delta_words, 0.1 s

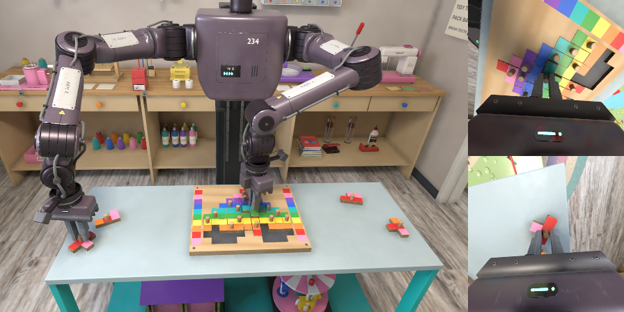R -386 620 578, 0 100 0, -100 0 4, 17. L 77 607 704, 0 100 0, 42 0 -91, 10. Base. Camera 651, 2 53 85, 100 -3 0

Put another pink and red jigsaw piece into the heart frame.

R down 2 near 1 tipaway 0 close 17 L down 6 away 1 close 10 B500500500
